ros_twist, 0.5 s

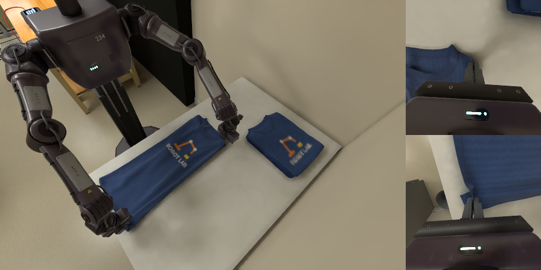R 618 -308 29, -4 14 -99, 0 99 14, 3. L 616 315 30, 0 0 -100, 100 0 0, 3. Base. Camera 933 -138 942, -40 36 -84, 66 75 0

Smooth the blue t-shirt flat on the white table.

right_twist: {linear: {x: -0.002, y: -0.013, z: 0.001}, angular: {x: -0.06, y: -0.03, z: -0.01}}
right_gripper: {position: 0.023}
left_twist: {linear: {x: 0.007, y: 0.001, z: 0.000}, angular: {x: -0.01, y: -0.02, z: 0.00}}
left_gripper: {position: 0.017}
cmd_vel: {linear: {x: 0.000, y: 0.000}, angular: {z: 0.000}}
